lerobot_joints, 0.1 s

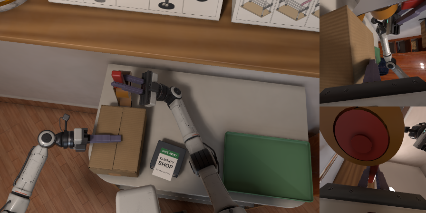R joints 52 -2 -14 34 138 -77 66, 634 31 302, 13 80 59, -96 25 -13, 22. L joints 43 44 -49 84 130 -68 8, 470 69 127, -9 -96 -28, -3 -28 96, 0. Torso joints 303. Base. Camera 124 -26 1239, 37 -8 -92, -19 -98 1
{"right_j1.pos": 52.4, "right_j2.pos": -2.4, "right_j3.pos": -14.3, "right_j4.pos": 33.6, "right_j5.pos": 138.2, "right_j6.pos": -77.4, "right_j7.pos": 65.6, "right_grip.pos": 17, "left_j1.pos": 43.4, "left_j2.pos": 43.6, "left_j3.pos": -49.4, "left_j4.pos": 84.3, "left_j5.pos": 130.1, "left_j6.pos": -67.8, "left_j7.pos": 7.6, "left_grip.pos": 0, "t1.pos": 302.7, "forward.pos": 0.0, "left.pos": 0.0, "turn_left.pos": 0.0}

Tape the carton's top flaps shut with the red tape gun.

{"right_j1.pos": 53.2, "right_j2.pos": -2.6, "right_j3.pos": -14.4, "right_j4.pos": 32.0, "right_j5.pos": 138.1, "right_j6.pos": -77.8, "right_j7.pos": 64.9, "right_grip.pos": 0, "left_j1.pos": 43.4, "left_j2.pos": 43.4, "left_j3.pos": -49.9, "left_j4.pos": 84.0, "left_j5.pos": 129.3, "left_j6.pos": -67.4, "left_j7.pos": 7.8, "left_grip.pos": 0, "t1.pos": 302.5, "forward.pos": -0.1, "left.pos": 0.0, "turn_left.pos": 0.0}
